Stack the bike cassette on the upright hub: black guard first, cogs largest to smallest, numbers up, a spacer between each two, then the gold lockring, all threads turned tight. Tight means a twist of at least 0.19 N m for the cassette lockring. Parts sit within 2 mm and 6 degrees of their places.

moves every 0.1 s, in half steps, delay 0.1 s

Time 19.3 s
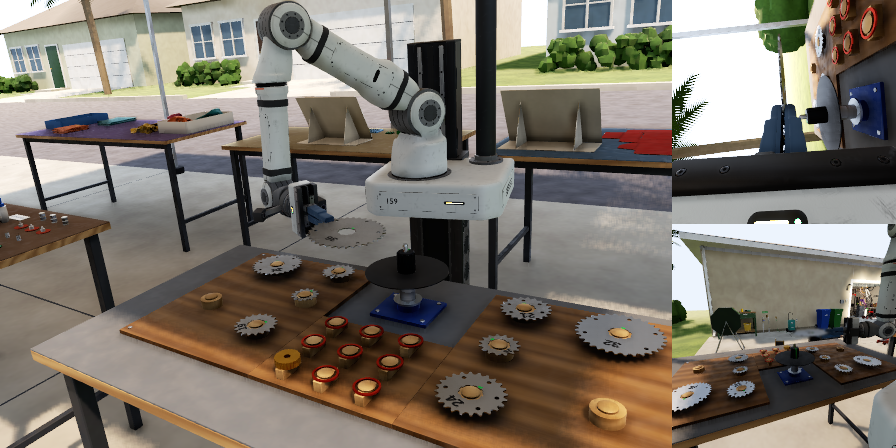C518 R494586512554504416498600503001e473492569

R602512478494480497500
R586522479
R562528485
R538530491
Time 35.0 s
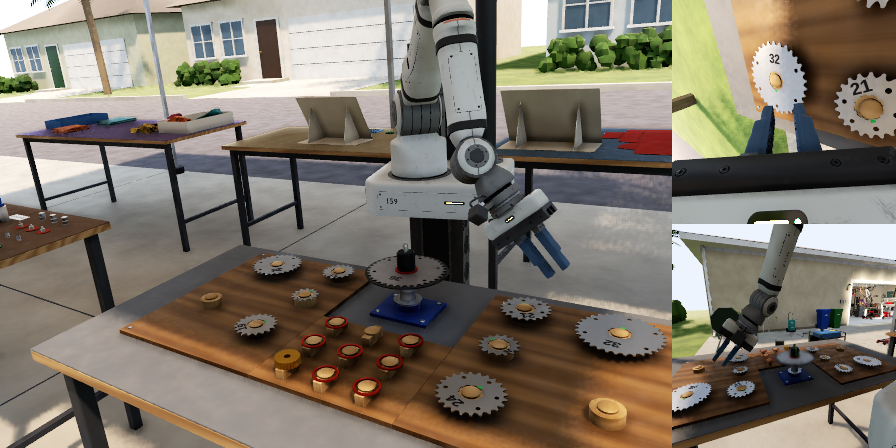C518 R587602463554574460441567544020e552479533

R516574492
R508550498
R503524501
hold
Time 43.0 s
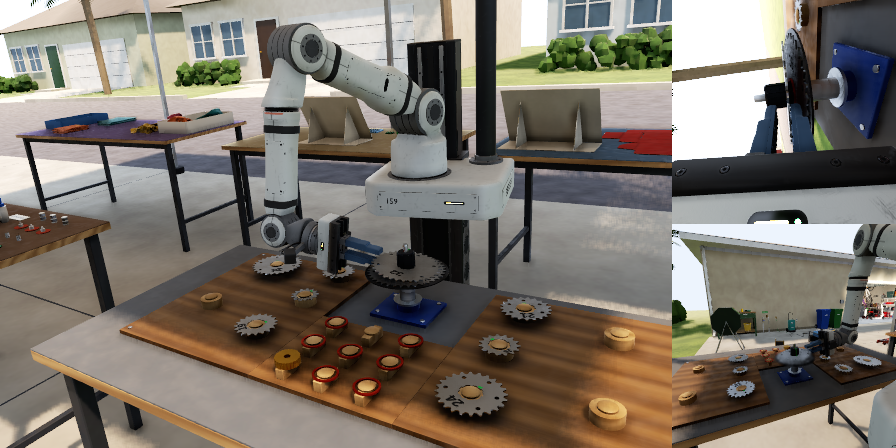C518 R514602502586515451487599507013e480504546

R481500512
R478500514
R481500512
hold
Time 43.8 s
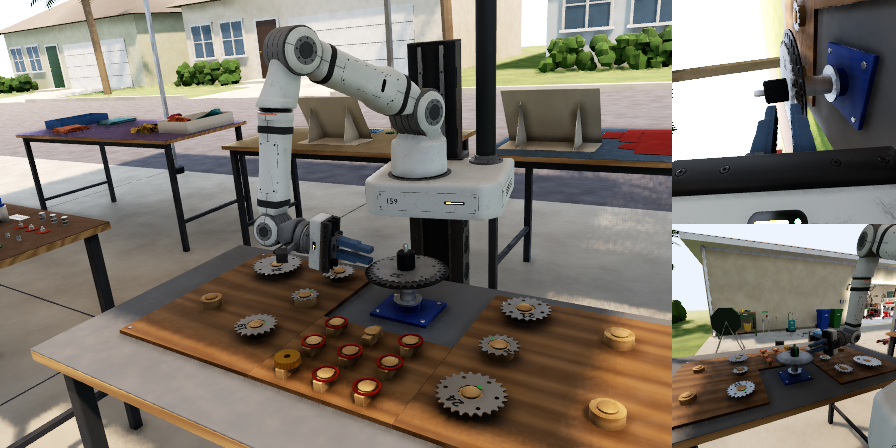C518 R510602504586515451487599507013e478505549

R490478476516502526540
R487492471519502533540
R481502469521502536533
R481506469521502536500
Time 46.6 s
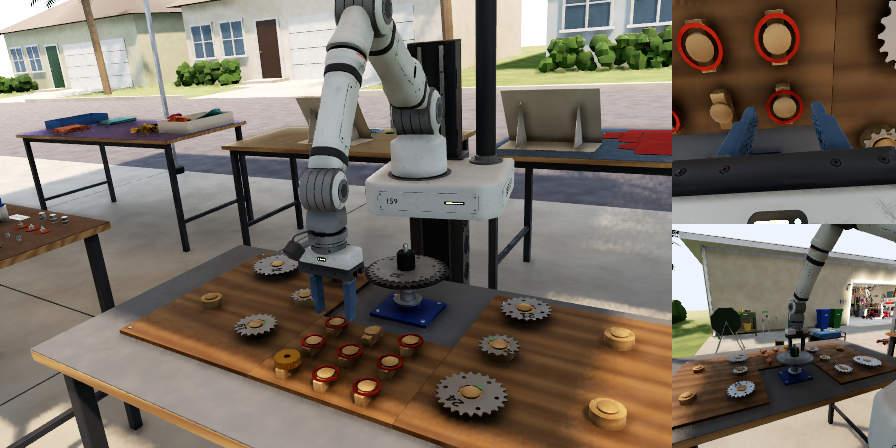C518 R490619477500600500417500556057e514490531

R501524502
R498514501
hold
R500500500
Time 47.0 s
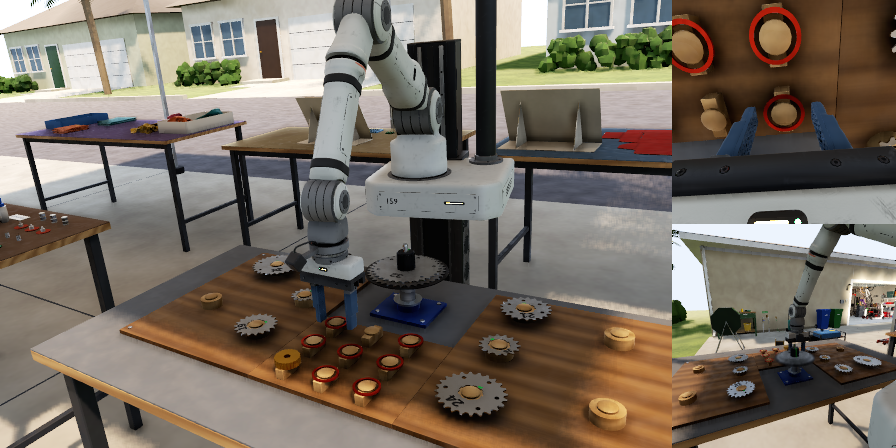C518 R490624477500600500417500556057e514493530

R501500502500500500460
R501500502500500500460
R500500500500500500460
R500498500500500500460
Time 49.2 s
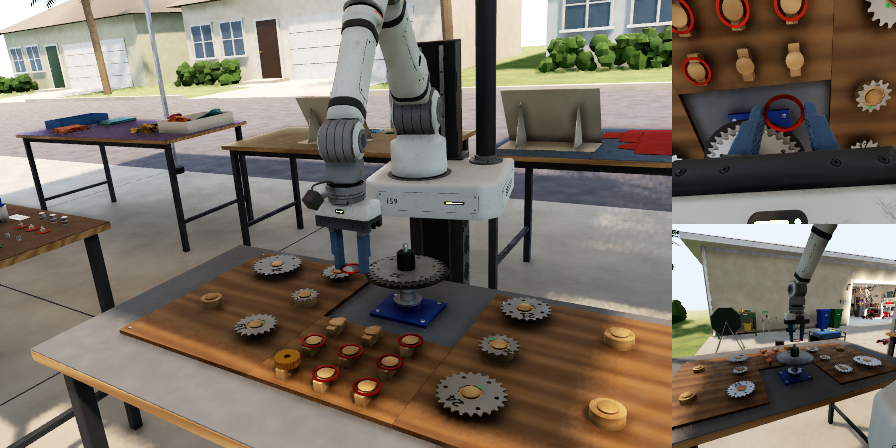C518 R502598483499600499417500556042e524473544

R594472550
R588490547
R566510535
R542520523
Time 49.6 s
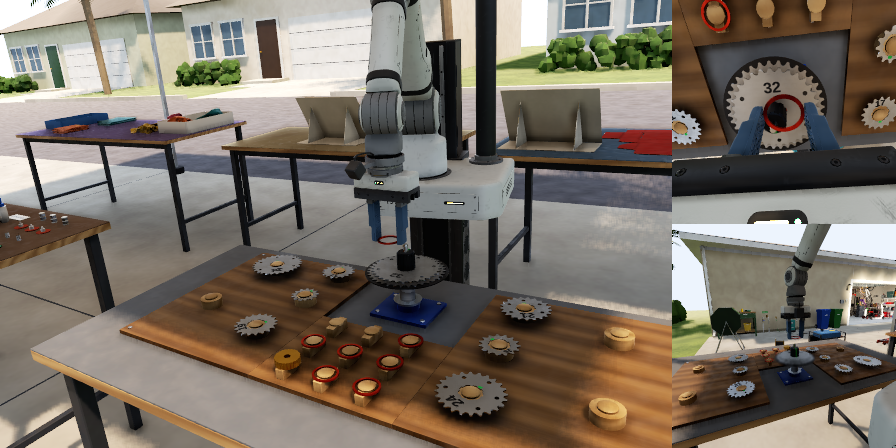C518 R520591493499600500417500556042e535464553

R519518510
hold
hold
hold
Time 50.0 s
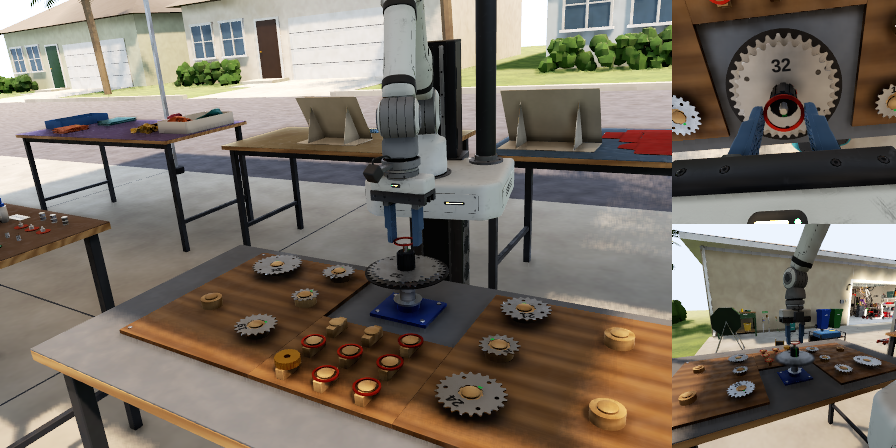C518 R525594496500600500417500556042e537464553

hold
R500510500
R501520502
R501524502
R502520499
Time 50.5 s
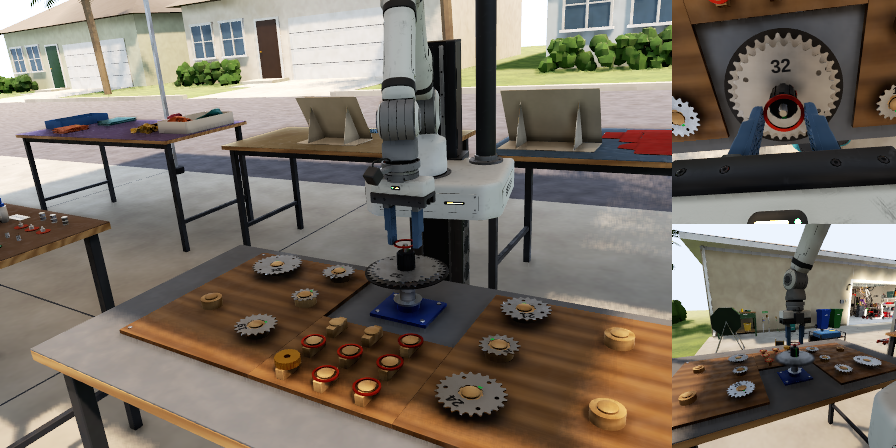C518 R525596496500600500417500556042e537465552

R500516500
R500514500
R500516500
R501520502
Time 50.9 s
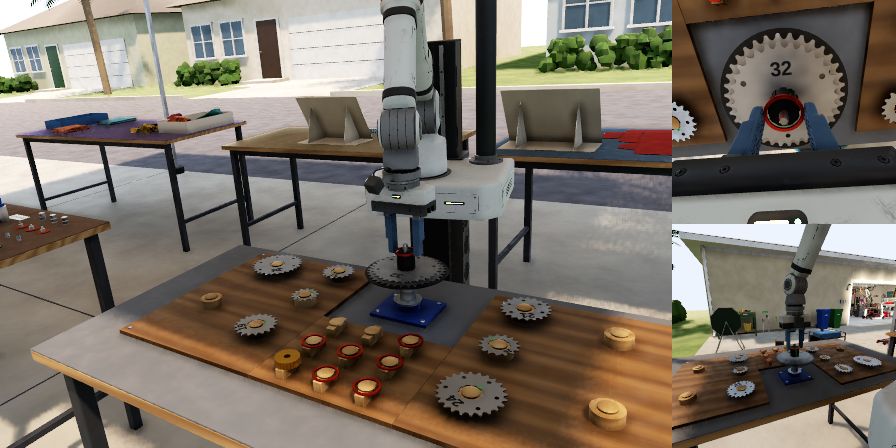C518 R525600496500600500417500556042e536466550

R500524500
R500524500
R500524500
R501520502
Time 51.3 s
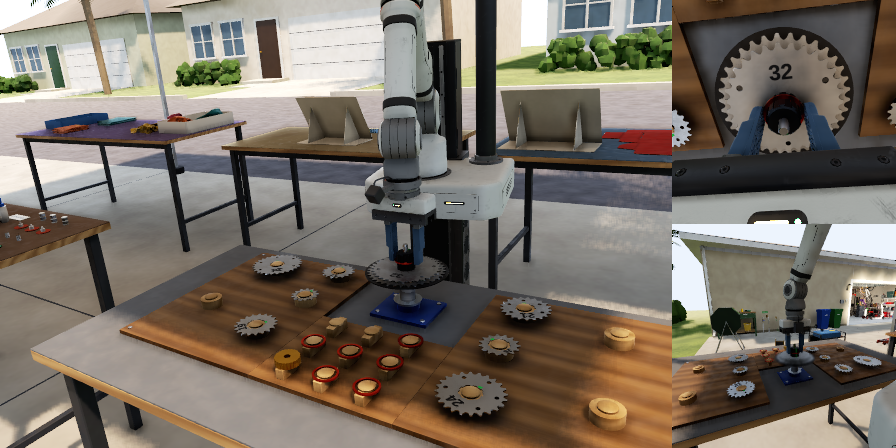C518 R525604496500600500417500556042e536469546

R501512502
R500504500
hold
hold
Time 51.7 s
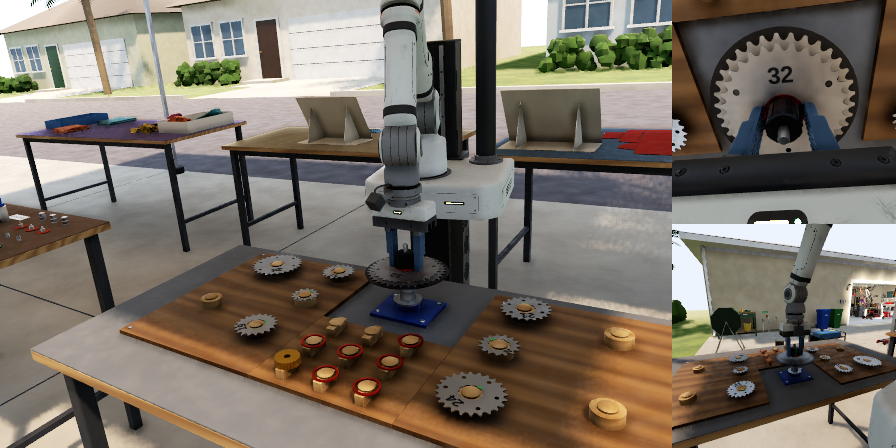C518 R525607496500600500417500556042e535470545

R500500500500500500510
R500500500500500500509
hold
hold
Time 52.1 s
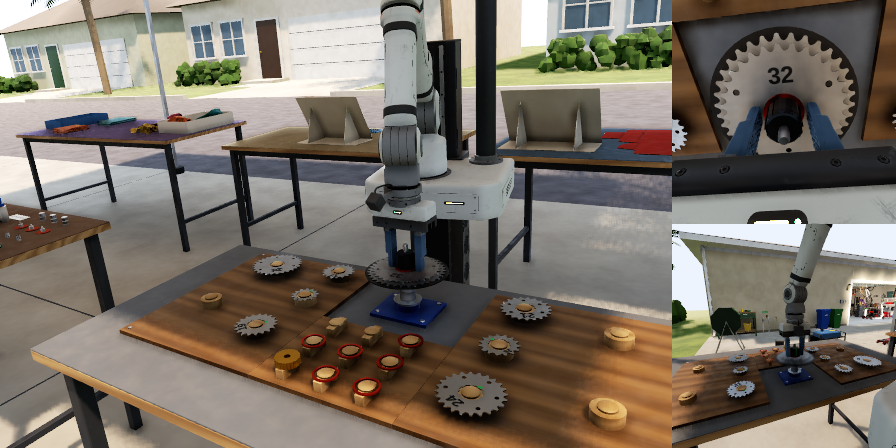C518 R525607496500600500417500556051e535470544

R498492501
R500476500
R500456500
R500440500
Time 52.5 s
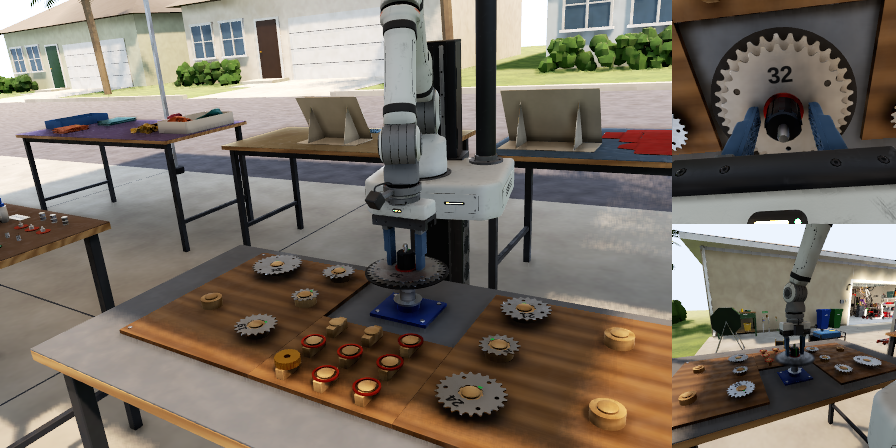C518 R525605496500600500417500556051e535469546

R492428506499500498500
R478420514497498495500
R457422530494496489469
R434434546490492485500
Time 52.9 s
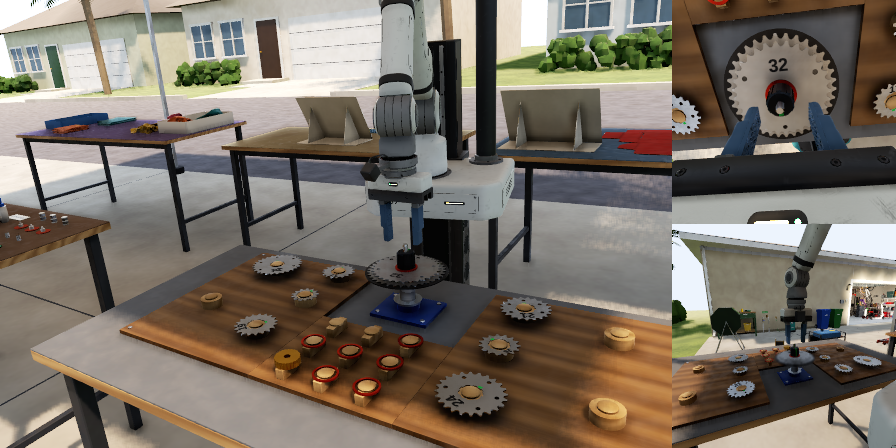C518 R524592497501600499417502556051e536462556

R415450558488492481500
R405464564488490481500
R403478565490490481500
R404488566490490481500
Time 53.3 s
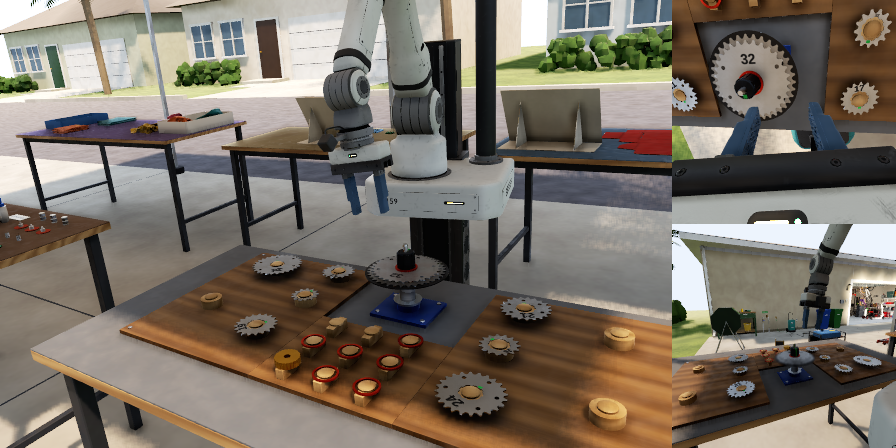C518 R508581508514599492415516551051e530457570

R402494567490490481500
R402500567490490481500
R403508569490490481500
R405514568489490479500
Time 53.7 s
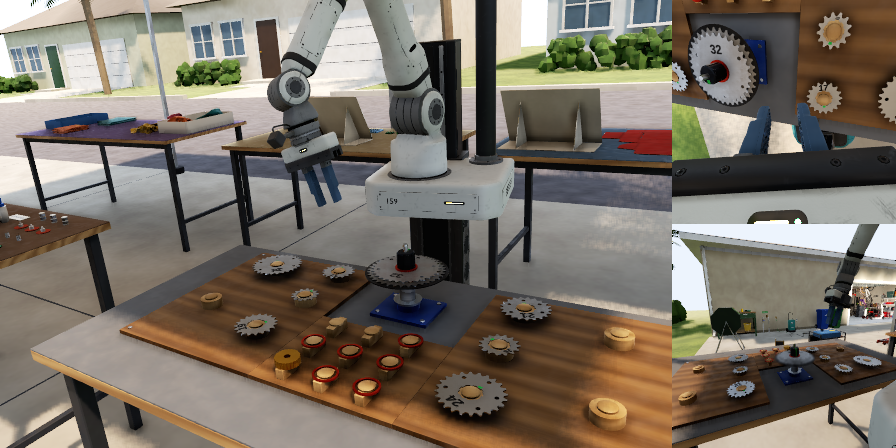C518 R489579521528595485416532543023e518458576

R405520568491490478500
R407524567492490480500
R408532566492490480500
R413538566492490480500
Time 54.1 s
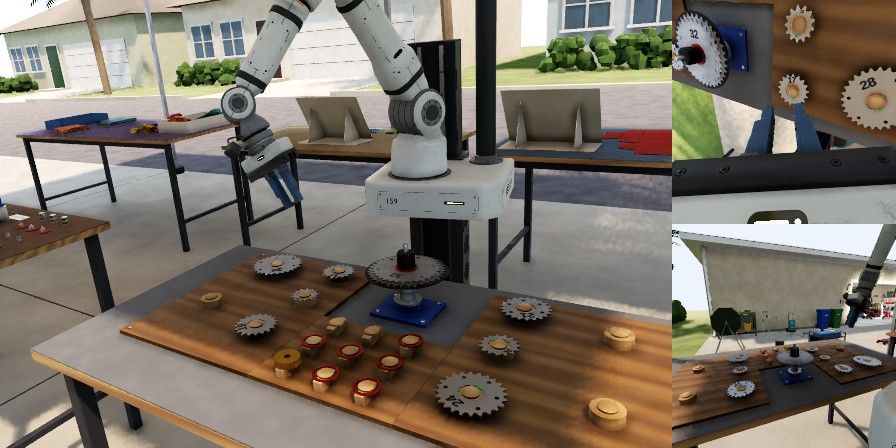C518 R470582535544588481419548535020e500465578

R415548565493490479500
R417556562493490479500
R424568558493490479500
R433578553493492479500
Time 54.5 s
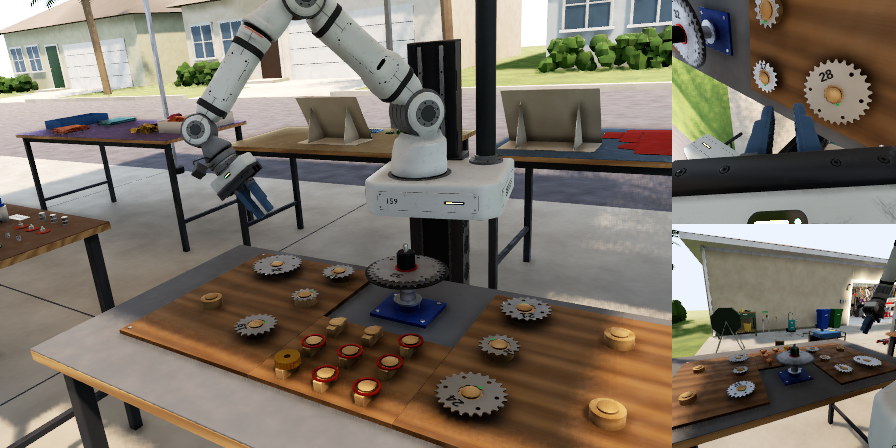C518 R453591547558579480425561526020e480479581

R448588543493492479500
R462594531495492482500
R481588519496494488500
R493570508
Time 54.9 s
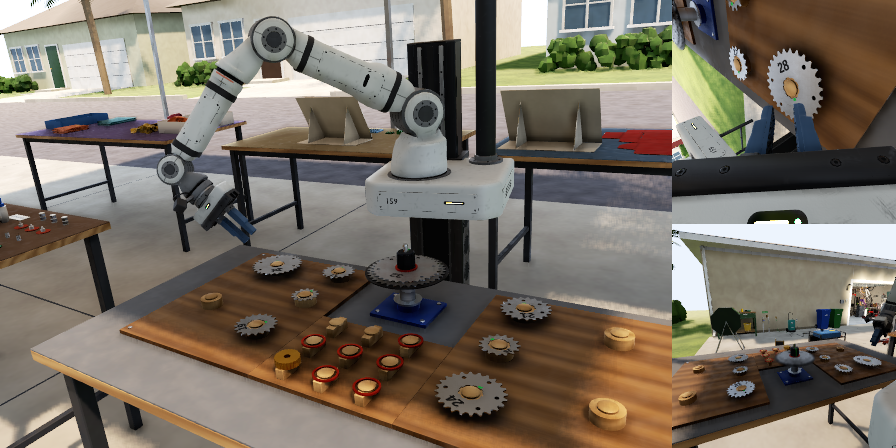C518 R441608556570568480434573519020e462501584

R499546503
R501522502
hold
hold
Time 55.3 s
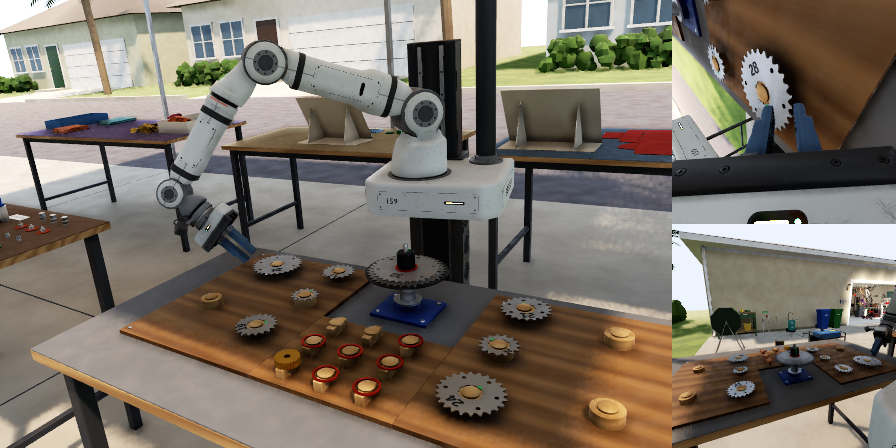C518 R440618558572567480436575517020e458510584

hold
R503510496
R508520494
R516524492
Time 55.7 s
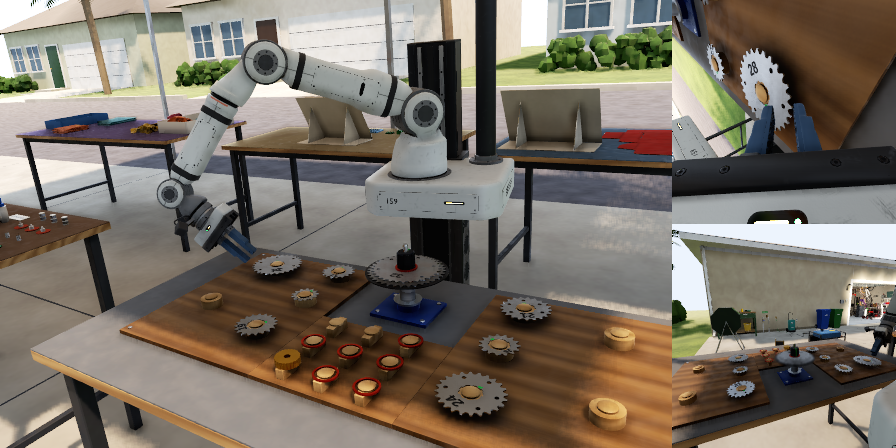C518 R440619558572567480435574518020e458510584

R523518492
R526510493
R521504493
R513502495
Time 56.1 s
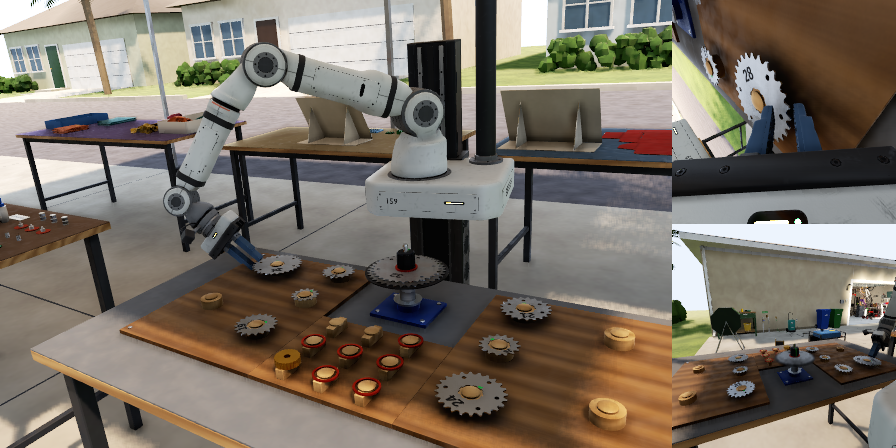C518 R444623556572567480435574517020e458511582

R506500499
hold
R500498500500500500480
R500500500
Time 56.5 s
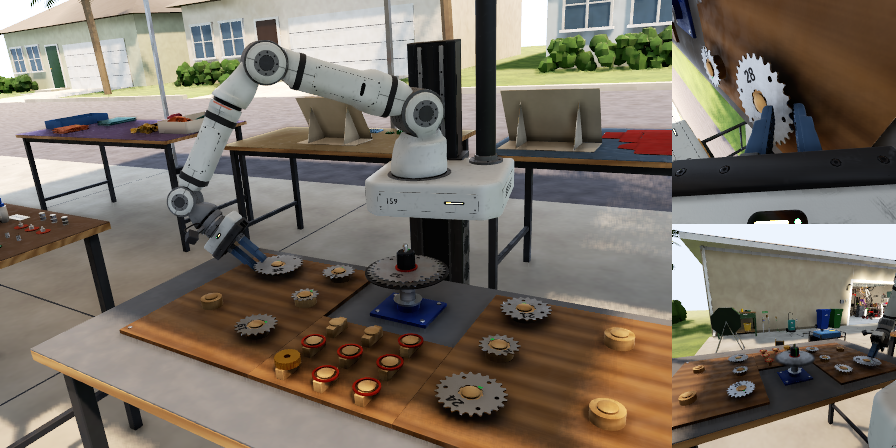C518 R446623555572567480435574517020e458510582

hold
hold
hold
hold
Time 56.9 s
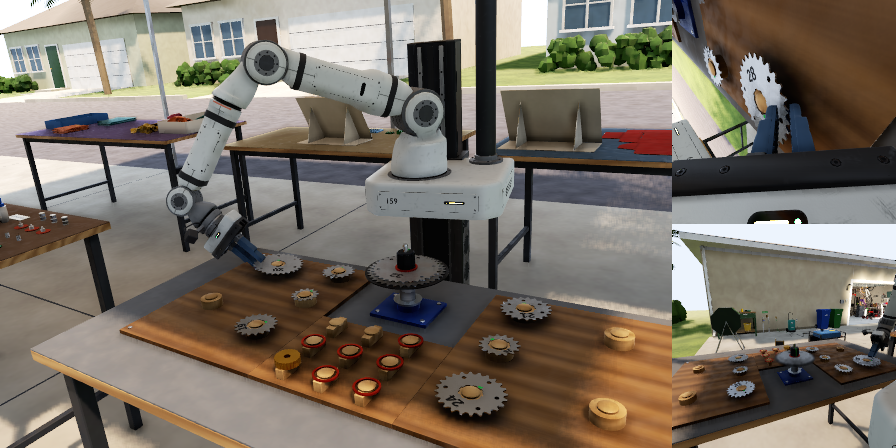C518 R446622555572566480436575517011e458510582

R500498500498500488500
R501490502493500474500
R503484501490500464500
R504476500490500464500
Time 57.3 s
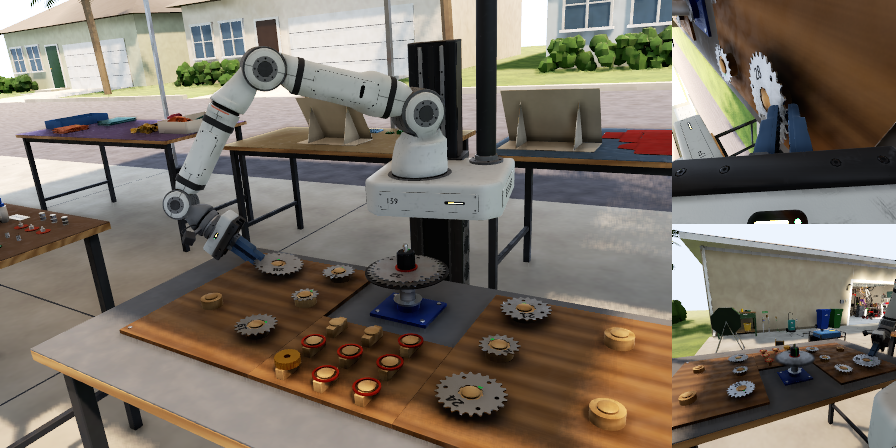C518 R446621556579558478444582515007e456515583

R504470500490498464500
R502466499489500467500
R509454491492508477500
R526438480496516484500
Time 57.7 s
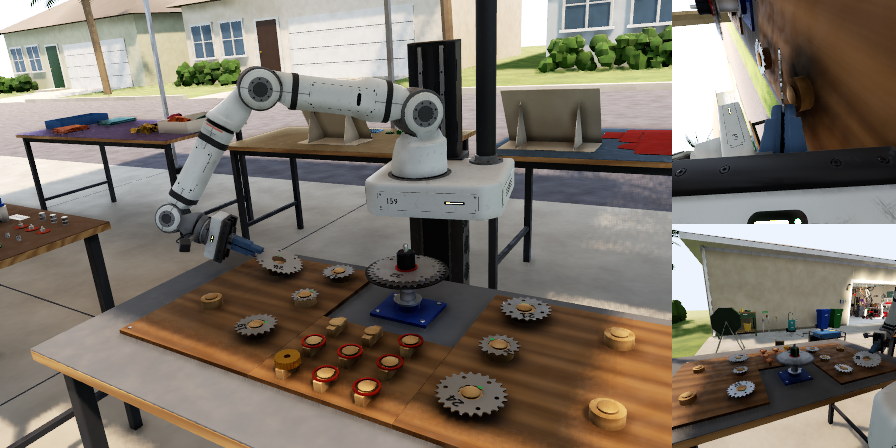C518 R447615555591534475467594509001e453525584

R553430463496522488500
R572436448496526488500
R586444437494528489500
R593452433493528488500
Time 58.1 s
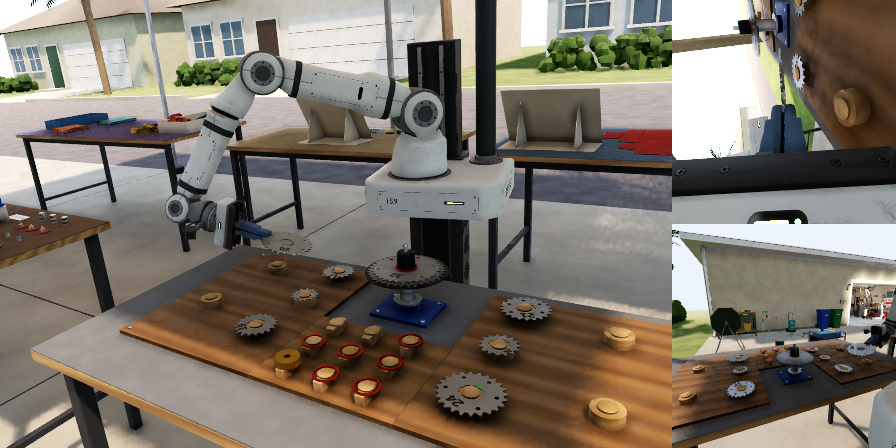C518 R456603549589525462477597510001e456514584

R596462434493530488500
R596470434493530488500
R596474434492530489500
R597476431490528489500
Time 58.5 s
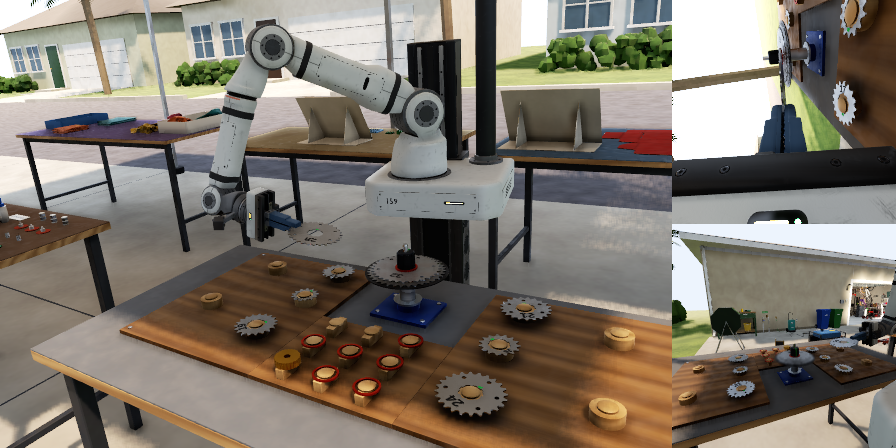C518 R475595535581516444487599509001e463501580

R597480431490528489500
R597486431490528489500
R598490433490530489500
R598494433491528491500
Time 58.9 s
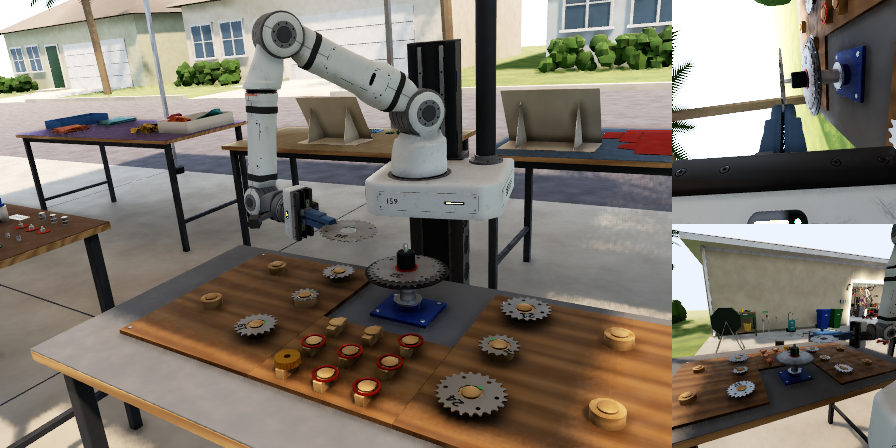C518 R494591521569506428495600504001e469496571

R596502438493518495500
R588510445496508497500
R566518458
R545522474
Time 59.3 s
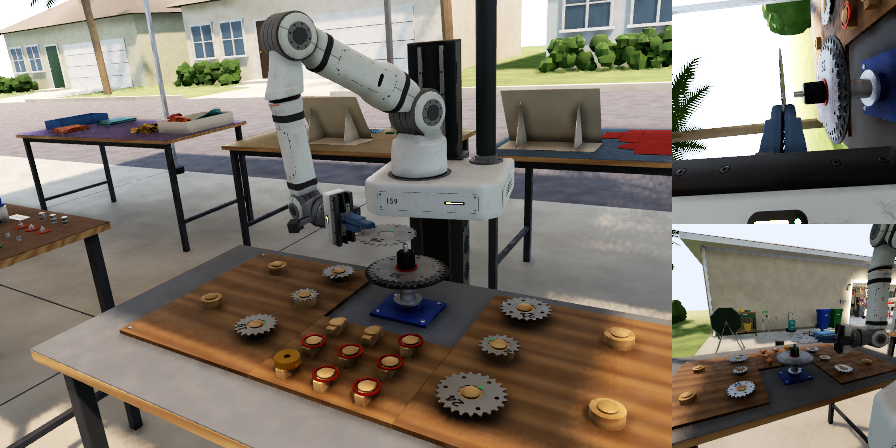C518 R513591509558500419500600500001e477498556

R521516489
hold
hold
hold
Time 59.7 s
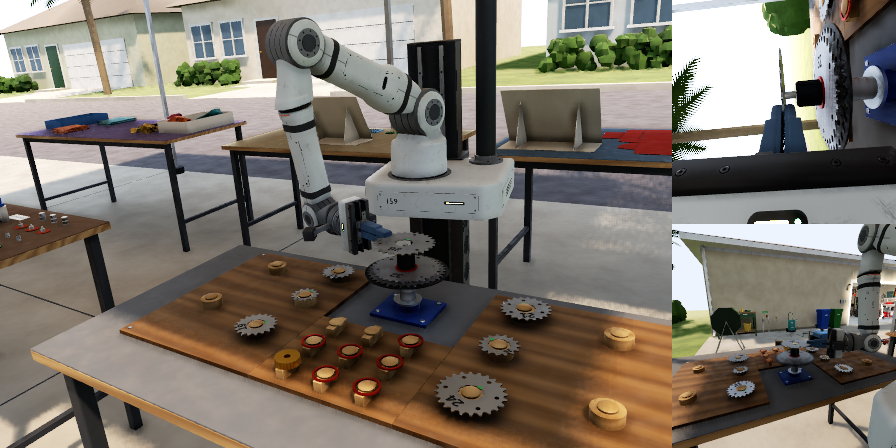C518 R519594505558500419500600500001e479502549

R503506496
R503512494497498499500
R504514495
R501514497
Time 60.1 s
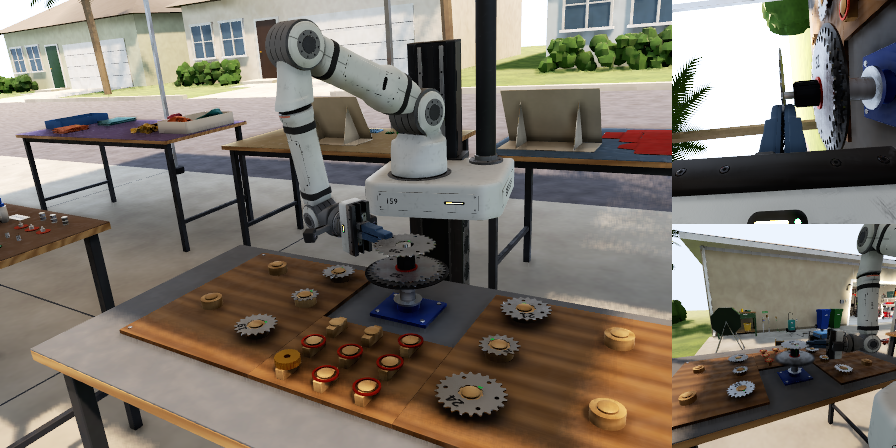C518 R519595505559500419500600500001e479503548

R500516500
R500518500
R500514500504500503500
R500510500510500506500
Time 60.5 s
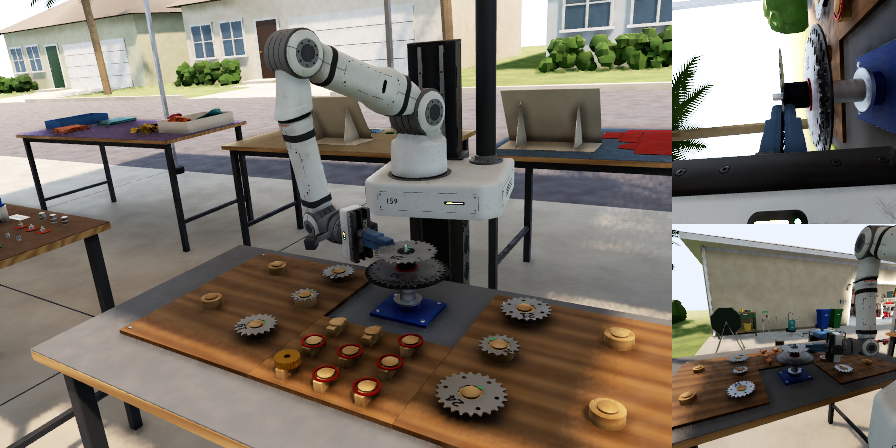C518 R519598504559499419500600499001e478507547

R500508500514500509500
R500508500512500510500
R500508500512500510500
R500506500511500508500
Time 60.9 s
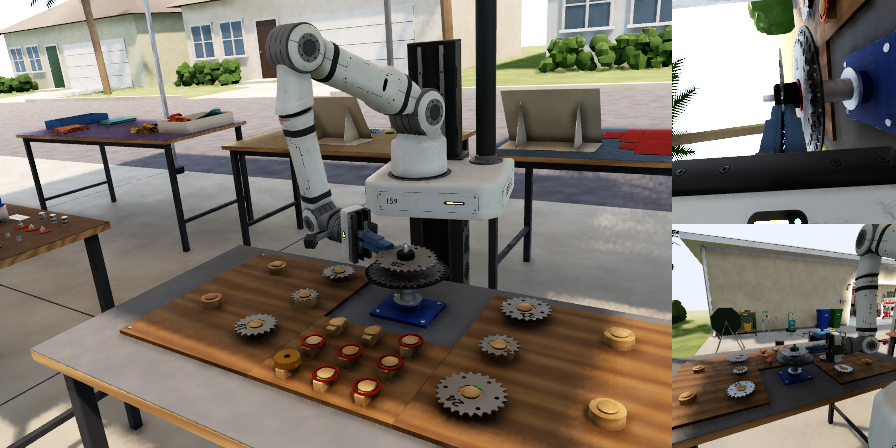C518 R519600504559508420495600507001e479504548

hold
hold
R500500500500500500500
hold
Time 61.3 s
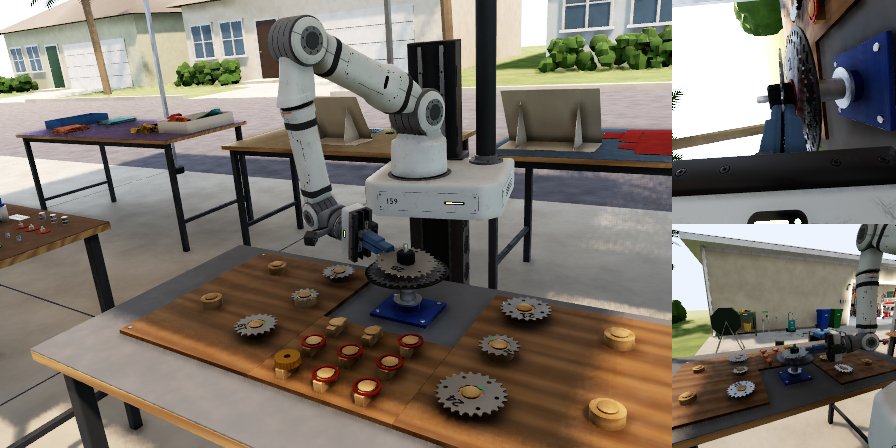C518 R519601504559514420491599512001e481501548

hold
R500498500500500500512
hold
hold
hold
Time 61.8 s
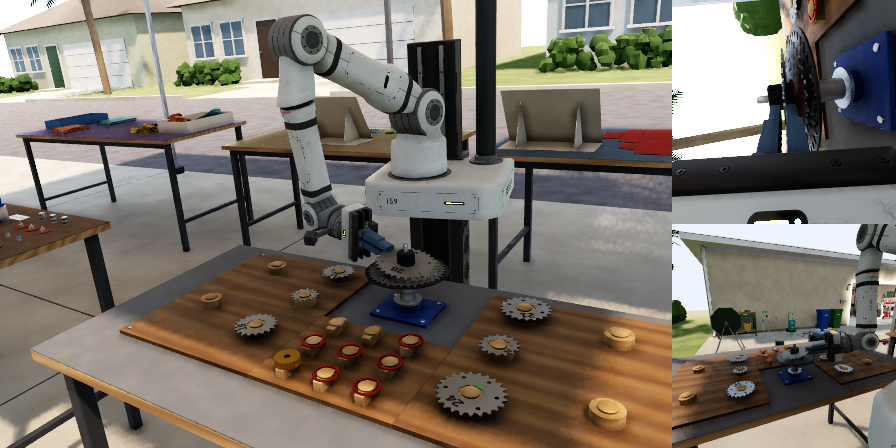C518 R519601504559515420491599512009e481500548

R496500505
R491500514
R487500518
R486500521
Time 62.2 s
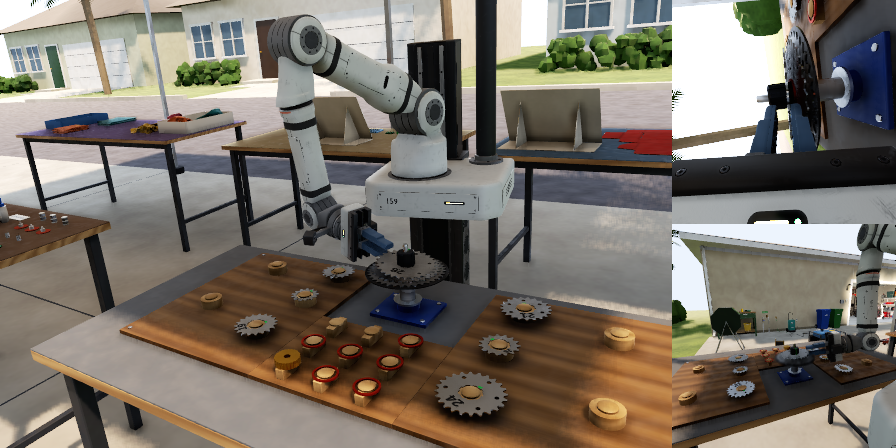C518 R518601505559515420491599512013e480501549

R489500517
hold
hold
R500500500
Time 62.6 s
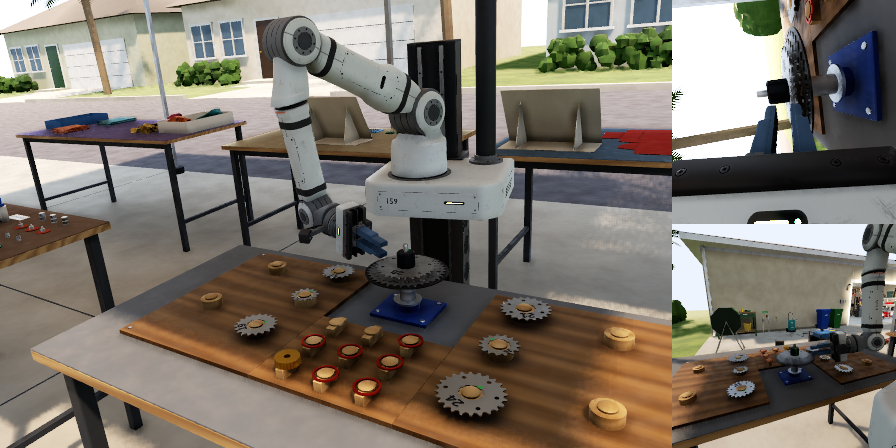C518 R516601509559515420491599512013e477501552

hold
hold
hold
R501480493504500503500
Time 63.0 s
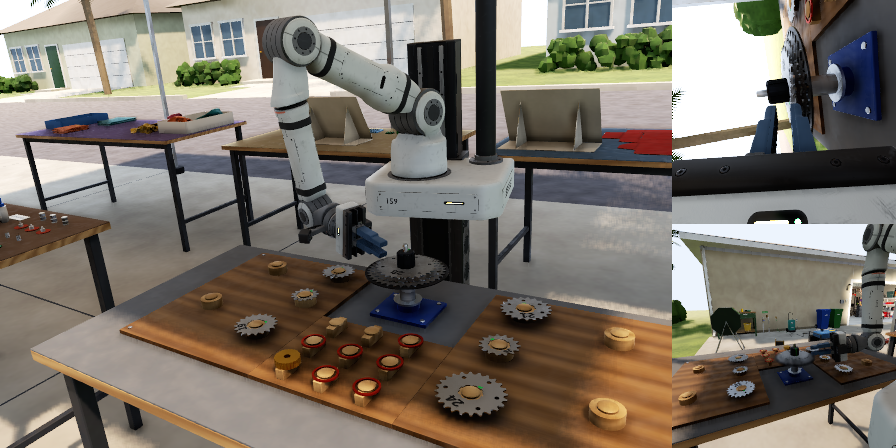C518 R516601509559515420491599512013e477501553

R502460483507498505540
R507456469516496514540
R510468459526492520540
R508478451531490524540
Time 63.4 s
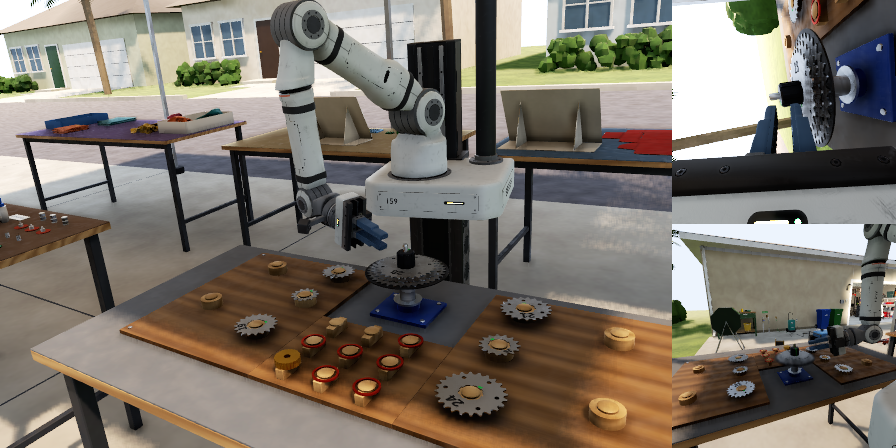C518 R517596506559522422487598517016e484491553

R509486448532490526532
R510494445532490526500
R510498445530490527500
R509504443530490527500
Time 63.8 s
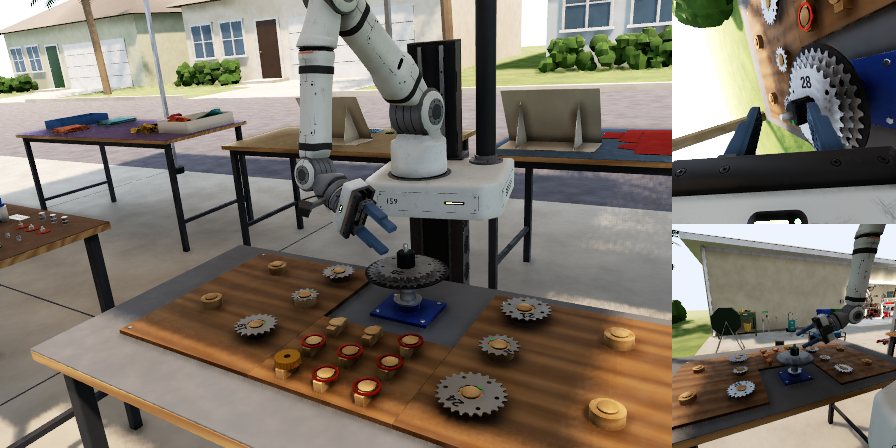C518 R519593495558548434469588536052e502476554

R508506446528492528500
R507510444528492528500
R508512446529490530500
R507514444529490530500
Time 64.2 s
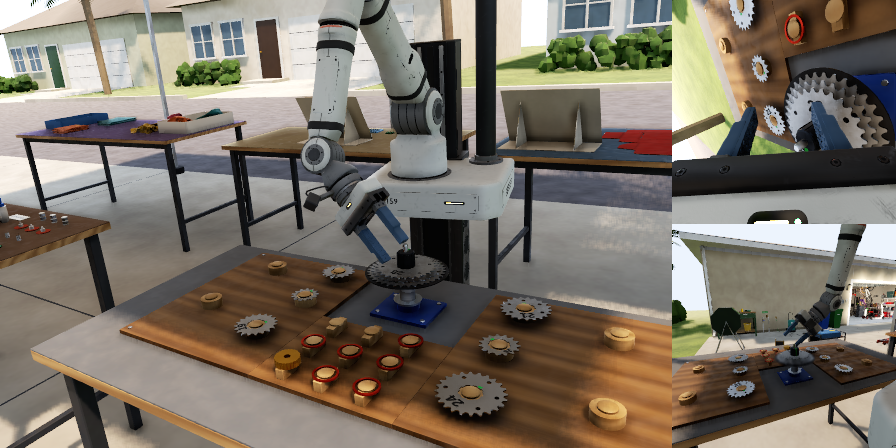C518 R520594485550570450450571550057e514472551

R505518445527490531500
R504522448527492529500
R505524450525492530500
R505526450526492532500
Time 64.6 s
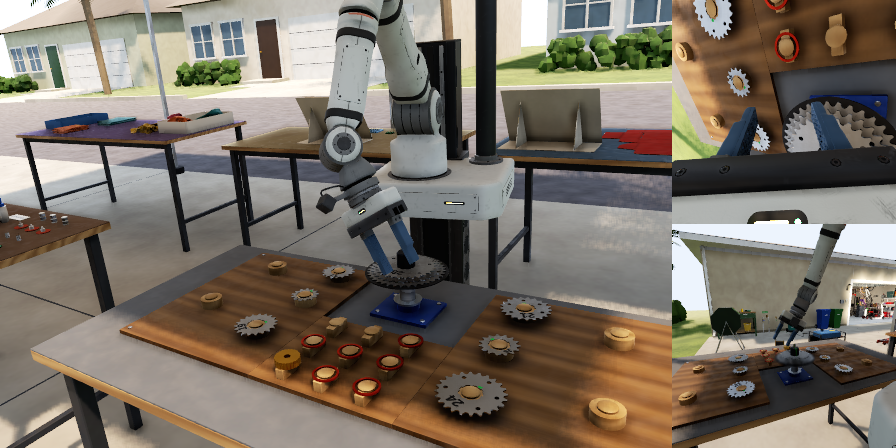C518 R521598474537588469434548557057e522474544

R504532452526490532500
R502536456526490532500
R501542459524490533500
R501548463521492532500
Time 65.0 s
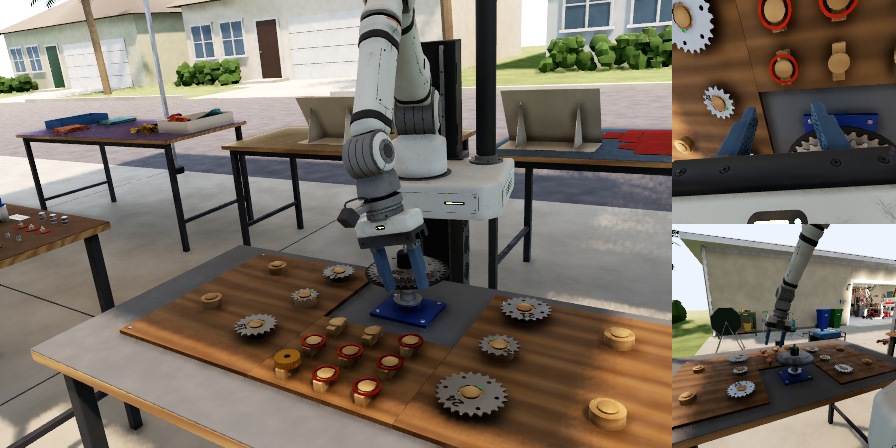C518 R522604464518598487422522559057e528481534

R500554470518494526500
R500556479510496515500
R501550488
R501530497
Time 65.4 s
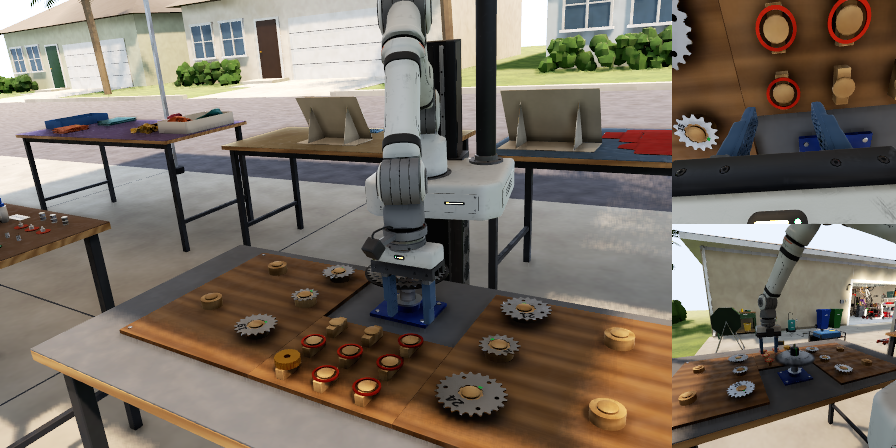C518 R522614457501600500417501556057e533492524

R500510500500500500500
hold
hold
hold
R496510500
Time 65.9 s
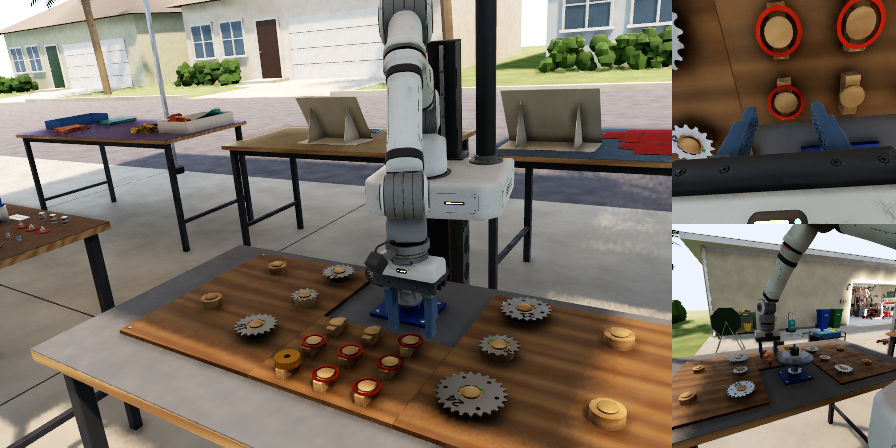C518 R522618457500600500417500556057e533495522

R493518499
R493524499
R497522499
R501516502
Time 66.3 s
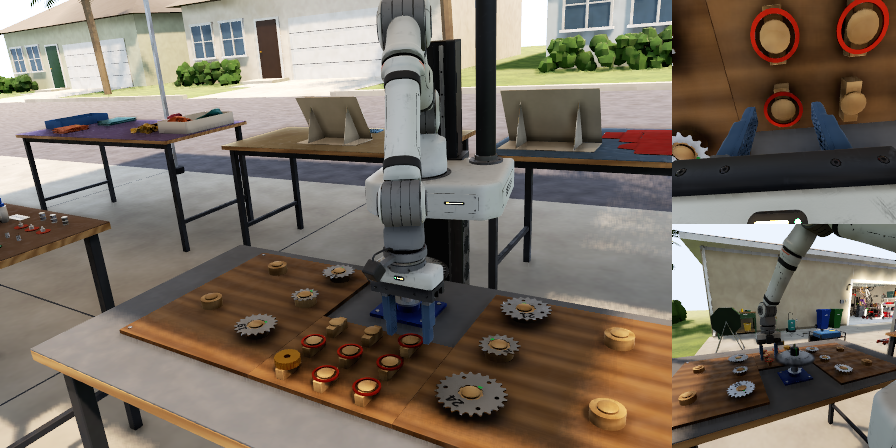C518 R521622457500600500417500556057e532497521

hold
hold
R500498500500500500460
R500498500500500500460
R500498500500500500460
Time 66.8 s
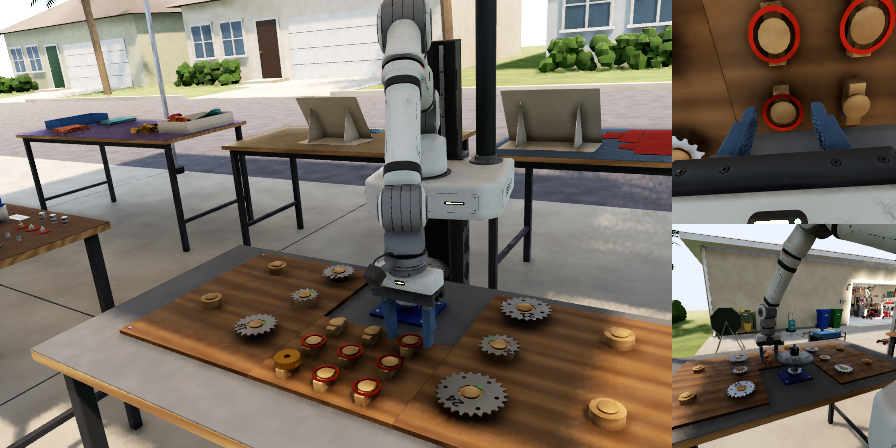C518 R521623457500600500417500556057e532498520

R500500500
R500500500500500500460
R500500500500500500490
R500500500500500500490
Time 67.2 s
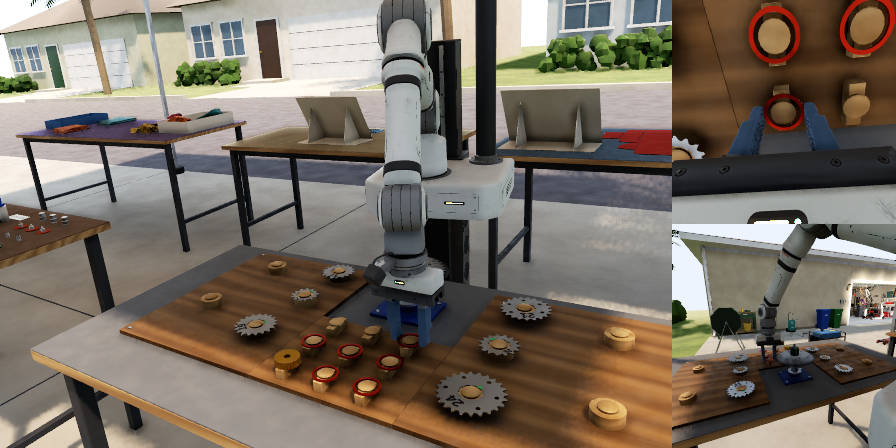C518 R521623457500600500417500556042e532498520

R500500500500500500490
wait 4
R500492500
R500480500
R500456504
R501434511
R502414526
